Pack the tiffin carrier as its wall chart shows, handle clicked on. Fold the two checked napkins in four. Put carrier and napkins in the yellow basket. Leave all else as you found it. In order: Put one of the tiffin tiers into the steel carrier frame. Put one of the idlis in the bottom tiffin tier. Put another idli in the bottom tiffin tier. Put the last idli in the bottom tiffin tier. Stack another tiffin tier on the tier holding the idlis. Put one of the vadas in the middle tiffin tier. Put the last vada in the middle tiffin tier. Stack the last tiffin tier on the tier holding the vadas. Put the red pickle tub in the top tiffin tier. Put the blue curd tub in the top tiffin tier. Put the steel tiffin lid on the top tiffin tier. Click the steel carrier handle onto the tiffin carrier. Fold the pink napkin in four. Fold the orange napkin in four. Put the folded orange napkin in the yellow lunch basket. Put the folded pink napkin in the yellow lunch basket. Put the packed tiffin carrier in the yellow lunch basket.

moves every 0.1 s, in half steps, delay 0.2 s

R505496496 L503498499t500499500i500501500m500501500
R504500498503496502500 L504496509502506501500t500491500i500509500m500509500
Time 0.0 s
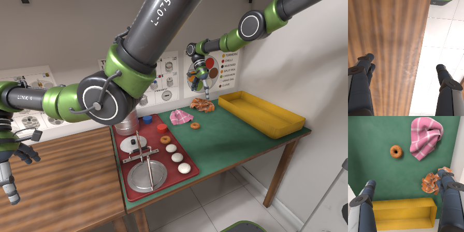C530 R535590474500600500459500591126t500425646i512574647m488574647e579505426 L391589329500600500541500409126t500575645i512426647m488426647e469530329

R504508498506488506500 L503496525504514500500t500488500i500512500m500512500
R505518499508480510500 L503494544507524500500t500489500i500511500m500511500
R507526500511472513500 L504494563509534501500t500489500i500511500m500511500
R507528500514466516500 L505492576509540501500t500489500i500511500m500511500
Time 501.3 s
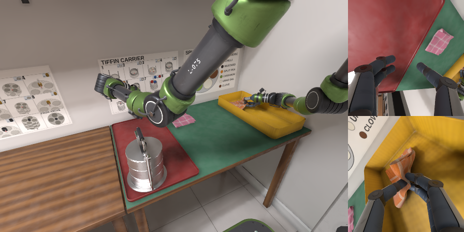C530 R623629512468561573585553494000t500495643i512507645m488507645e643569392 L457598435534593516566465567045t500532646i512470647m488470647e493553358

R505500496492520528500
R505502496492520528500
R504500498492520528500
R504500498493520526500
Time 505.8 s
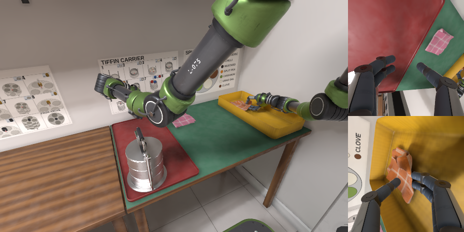C530 R627629507469564570561570463022t500480646i512519647m488519647e642571383 L457598435534593516566465567045t500532646i512470647m488470647e493553358

R512492472492502498500
R511492471492502498500
R512490472492500498500
R510492476
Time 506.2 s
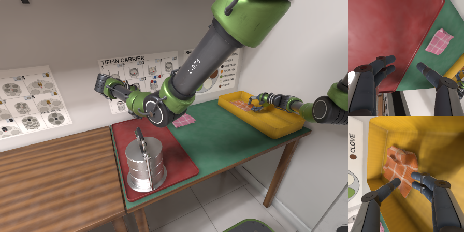C530 R629629502471569567560567457022t500480646i512519647m488519647e641572378 L457598435534593516566465567045t500532646i512470647m488470647e493553358

R508492484497500498500
hold
R501498494
hold
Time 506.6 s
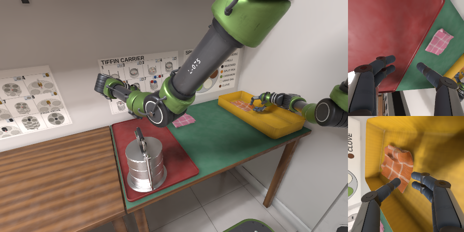C530 R631628498472571564561565455022t500480646i512519647m488519647e641573374 L457598435534593516566465567045t500532646i512470647m488470647e493553358

hold
hold
R493476493493500496500t500492500i500507500m500507500
R482450487486502492500t500488500i500511500m500511500
R469420478478504489500
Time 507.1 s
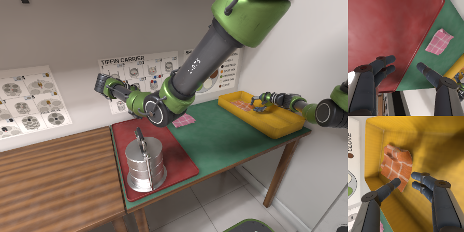C530 R631627498472572564561565454022t500480646i512519647m488519647e640573373 L457598435534593516566465567045t500532646i512470647m488470647e493553358

R459404471473506486500
R444406466471502482500
R430422462474498482500
R421446461478486479500
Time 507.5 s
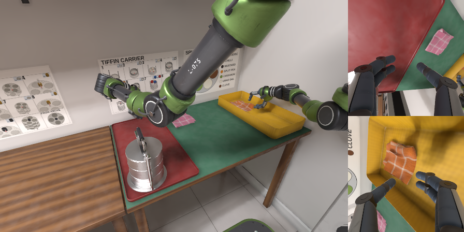C530 R627617495477579556564556447043t500469646i512529647m488529647e639573369 L457598435534593516566465567045t500532646i512470647m488470647e493553358

R414466461482476480500
R405482460486468480500
R397494458488464481500
R391500457488462481500
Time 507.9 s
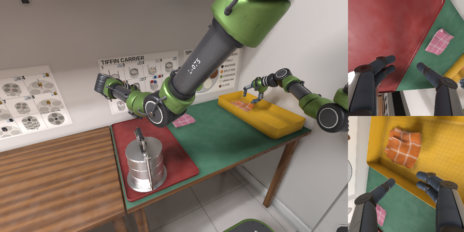C530 R614607489484588544573540445045t500468646i512530647m488530647e639573368 L457598435534593516566465567045t500532646i512470647m488470647e493553358

R388504457488462481500
R387504459488462481500
R388504457486462480500
R388504457486462480500
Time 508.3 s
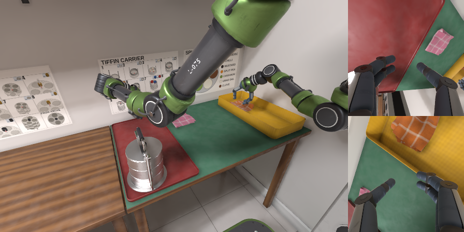C530 R596607482487593535587528459045t500468646i512530647m488530647e637573371 L457598435534593516566465567045t500532646i512470647m488470647e493553358

R386504456486464480500
R386504456488464481500
R386502456488462481500
R386504456488462481500
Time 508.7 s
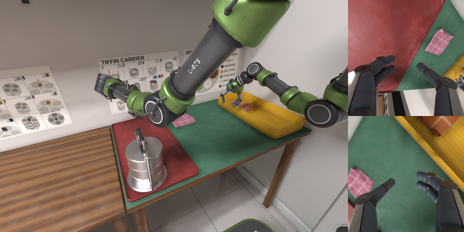C530 R577608475492596526596514477045t500468646i512530647m488530647e633572378 L457598435534593516566465567045t500532646i512470647m488470647e493553358

R386504456488462481500
R386504456488462481500
R386504456488464481500
R386504456488464481500
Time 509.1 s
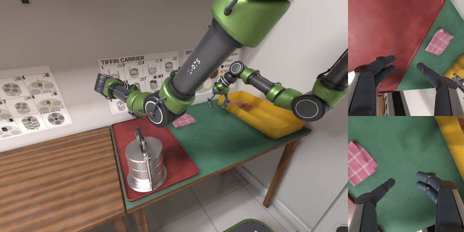C530 R558609468499598518600502498045t500468646i512530647m488530647e624570386 L457598435534593516566465567045t500532646i512470647m488470647e493553358

R386502456488464481500
R386502456486462480500
R390502458488464481500
R409502465491470485500
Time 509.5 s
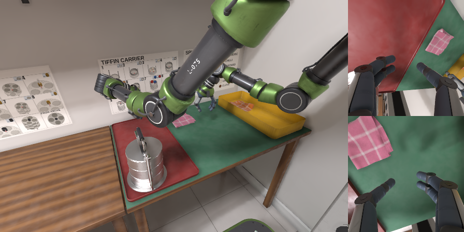C530 R539610460507599512598491519045t500468646i512530647m488530647e611564394 L457598435534593516566465567045t500532646i512470647m488470647e493553358

R434500474493478489500 L503498499
R464500483
R486498492497494498500
hold
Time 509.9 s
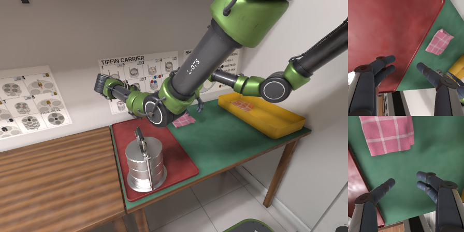C530 R523611454515598508591483537045t500468646i512530647m488530647e597556400 L457598435534593516566465567045t500532646i512470647m488470647e493553358

hold
hold
hold
R501498498
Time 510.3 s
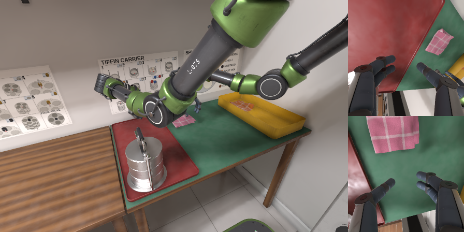C530 R521611454516598507590482540045t500468646i512530647m488530647e595554401 L457598435534593516566465567045t500532646i512470647m488470647e493553358

hold
B506502500
B517506500
B529511500
B538514500
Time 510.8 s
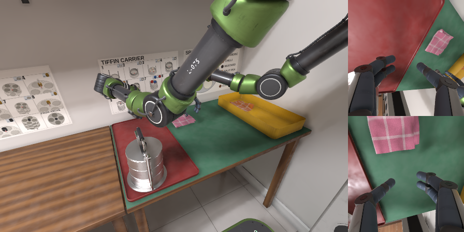C530 R520610454516598507590482540045t500468646i512530647m488530647e594554402 L456598435534593516566465567045t500532646i512470647m488470647e492553359

B543516500
B545517500
B543516499
B538514499
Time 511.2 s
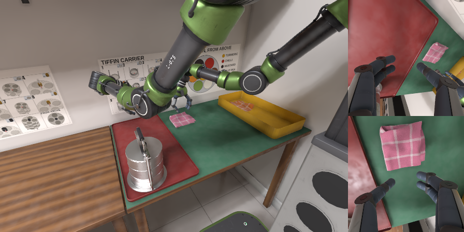C530 R507611468516598507590482540045t500468646i512530647m488530647e583554414 L443599449534593516566465567045t500532646i512470647m488470647e481552370

B529510500
B518507500
hold
hold
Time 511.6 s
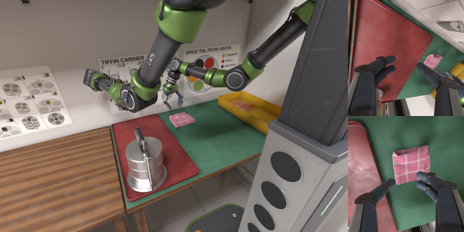C530 R496611479516598507590482540045t500468646i512530647m488530647e571554426 L432599461534593516566465567045t500532646i512470647m488470647e469553383

R506496494t500502500i500499500m500498500 B500500500
R504510493499500502500t500504499i500497499m500497499
R500528496498500503500t500511497i500492498m500492498
R499546490497500505500t500501500i500498500m500499500
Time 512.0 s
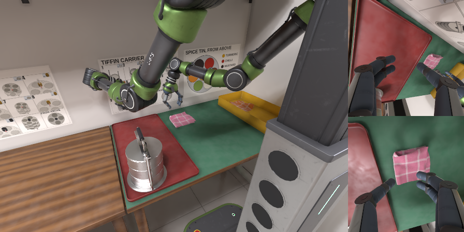C530 R496610479516598507590482540044t500469646i512530647m488529647e570554427 L432598460534593516566465566045t500532646i512470647m488470647e468553384

R504554482498500508500
R506558475497500510500t500496501
R508560475497500510500
R506562475497500510500i500501500
